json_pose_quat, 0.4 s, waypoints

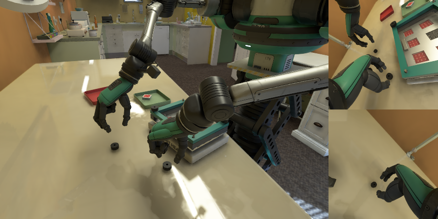R 634 -81 84, 0 1 -100, 100 -8 0, 36, tips 15 22 124, 23 73 126, 7 72 125, -10 41 66, -21 39 60. L 561 84 50, 0 0 -100, -36 93 0, 35, tips 15 -22 124, 24 -73 125, 6 -71 125, -10 -40 66, -21 -39 60. Base. Camera 780 372 380, -51 -72 -47, -82 58 1
{"right": {"position": [0.634, -0.081, 0.084], "rotation": [0.004, -0.736, -0.676, -0.003], "gripper": 0.036, "thumb": [0.015, 0.022, 0.124], "index": [0.023, 0.073, 0.126], "middle": [0.007, 0.072, 0.125], "ring": [-0.010, 0.041, 0.066], "little": [-0.021, 0.039, 0.060]}, "left": {"position": [0.561, 0.084, 0.050], "rotation": [0.000, -0.181, 0.984, 0.001], "gripper": 0.035, "thumb": [0.015, -0.022, 0.124], "index": [0.024, -0.073, 0.125], "middle": [0.006, -0.071, 0.125], "ring": [-0.010, -0.040, 0.066], "little": [-0.021, -0.039, 0.060]}, "base": [0.000, 0.000, 0.000]}

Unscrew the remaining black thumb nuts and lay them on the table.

{"right": {"position": [0.571, -0.086, 0.122], "rotation": [0.001, -0.946, -0.323, -0.002], "ring": [-0.010, 0.041, 0.065], "little": [-0.021, 0.039, 0.059]}, "left": {"position": [0.524, 0.087, 0.111], "rotation": [-0.001, -0.005, 1.000, 0.001], "gripper": 0.036, "thumb": [0.015, -0.021, 0.124], "index": [0.024, -0.072, 0.125], "middle": [0.006, -0.073, 0.125], "little": [-0.021, -0.039, 0.059]}}
